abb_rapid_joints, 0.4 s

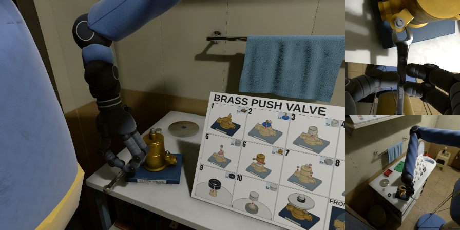R joints 89 5 -121 116 -69 -10 -72, 487 43 886, -3 -14 -99, 1 -99 14, 6, tips 0 -16 159, 15 13 160, -15 12 161. Torso joints 871. Camera 69 -281 1276, 84 36 -42, 37 -93 -4
MoveAbsJ [88.8,5.2,-121.3,115.8,-69.0,-10.1,-71.6], vmax, fine, tool0;
g_MoveTo 6.0;
Set_thumb [0.0,-15.9,159.0];
Set_index [15.2,12.6,160.5];
Set_middle [-15.2,12.4,160.7];
Set_torso [870.5];

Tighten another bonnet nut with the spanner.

MoveAbsJ [88.5,5.2,-120.9,115.3,-69.2,-9.8,-69.2], vmax, fine, tool0;
g_MoveTo 0.0;
Set_thumb [0.0,-10.5,156.1];
Set_index [15.2,7.6,157.7];
Set_middle [-15.2,7.4,157.6];
